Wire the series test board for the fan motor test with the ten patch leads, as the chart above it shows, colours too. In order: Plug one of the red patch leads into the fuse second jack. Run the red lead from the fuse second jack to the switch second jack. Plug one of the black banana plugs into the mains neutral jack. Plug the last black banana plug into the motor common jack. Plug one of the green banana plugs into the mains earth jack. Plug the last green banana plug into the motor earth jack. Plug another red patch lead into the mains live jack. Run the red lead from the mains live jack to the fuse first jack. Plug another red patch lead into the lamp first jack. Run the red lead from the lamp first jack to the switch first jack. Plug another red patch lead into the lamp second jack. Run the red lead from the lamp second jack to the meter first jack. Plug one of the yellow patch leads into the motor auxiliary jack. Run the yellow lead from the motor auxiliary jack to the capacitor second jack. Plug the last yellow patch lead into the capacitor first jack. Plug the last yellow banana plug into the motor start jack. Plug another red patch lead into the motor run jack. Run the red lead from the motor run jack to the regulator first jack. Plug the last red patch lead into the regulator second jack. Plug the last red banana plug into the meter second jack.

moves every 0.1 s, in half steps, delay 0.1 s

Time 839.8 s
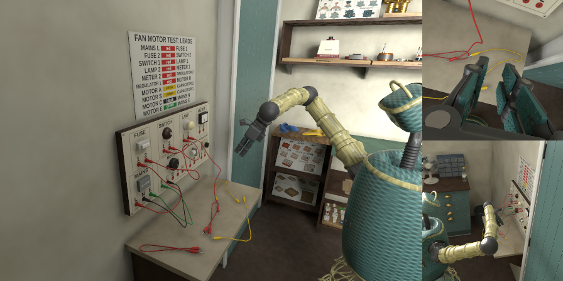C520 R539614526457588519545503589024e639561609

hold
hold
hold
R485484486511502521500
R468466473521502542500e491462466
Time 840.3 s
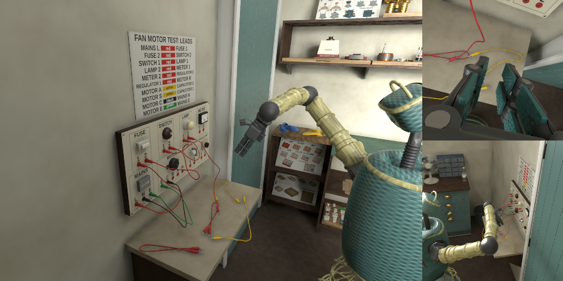C520 R539613527455587520545503589024e639561609

R456448456530502561500e480448448
R445440451536502572503e468442432
R429440455538500577500e452448422
R413444467535500571500e438466425
R402466496524500550500e443492452
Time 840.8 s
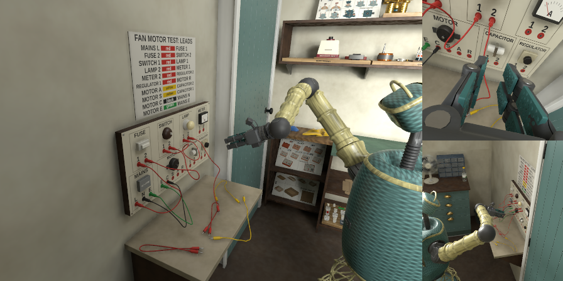C520 R523599517417538542546502589027e632548594

R396490526512500525500e454516482
R397504546505498510500e463528501
R400506548502498504500e468528508
R416506539e473524505
R437506529e479520502
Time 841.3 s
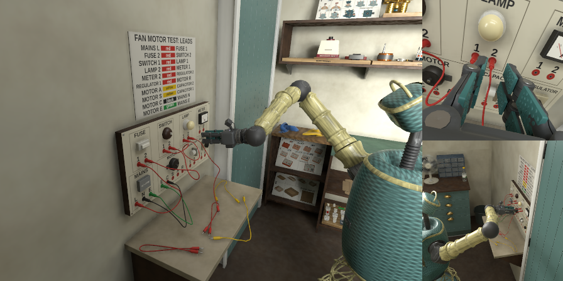C520 R496597525413520544546503589027e620551589

R468502517
hold
R500500500
R499500499
hold
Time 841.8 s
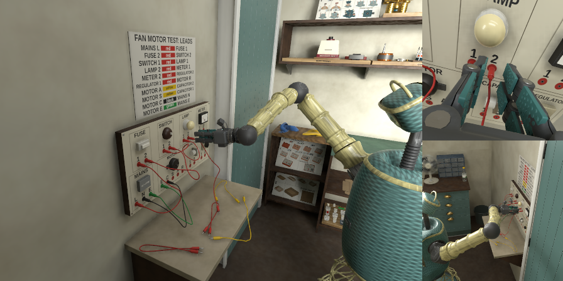C520 R490598528412519544545503589027e618554589

R486500506
R472500512
R465502514
R469500512e489510500
R482498508
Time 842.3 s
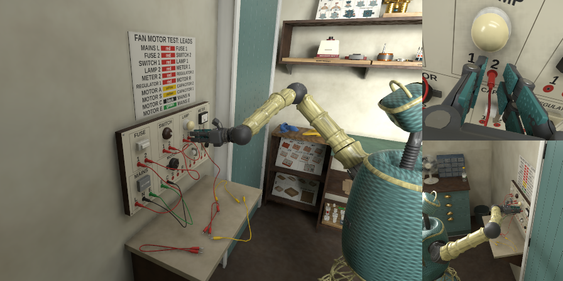C520 R484598531412519544545503589027e616554588

hold
hold
hold
R501498499500500500473
hold
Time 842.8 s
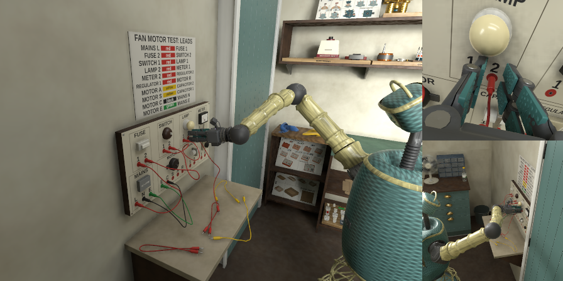C520 R482598532412519544545503589026e615555588

hold
hold
R499500499
R493500502
R486500506
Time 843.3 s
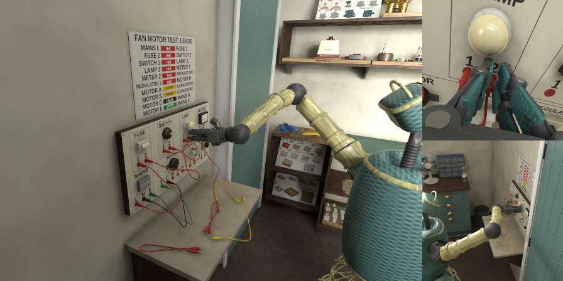C520 R483598532412519544545503589010e615555588

R479500508
R479502508
R479502508
R478502509
hold
R479502508
